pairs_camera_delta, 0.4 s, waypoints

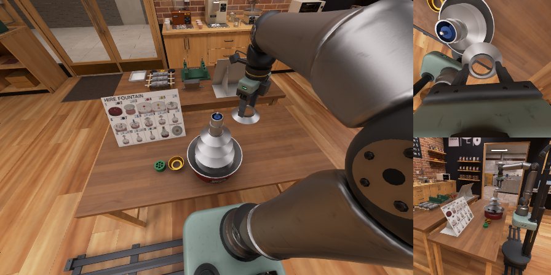R 145 -103 494, 1 64 77, 68 -57 46, 61. Base. Camera 711, 0 -64 -77

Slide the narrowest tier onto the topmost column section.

position x=-98 y=-38 z=-46 rotation rx=-0.1 ry=-0.2 rz=+0.2 grip=-10 | base forward=+0 left=+0 turn_left=+0.0
